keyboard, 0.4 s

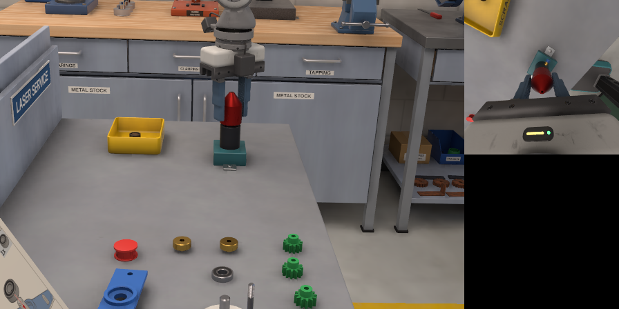R 11 358 1125, 0 100 1, 81 0 59, 42. Camera 453, 1 37 93, 100 -4 0

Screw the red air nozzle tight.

> x12
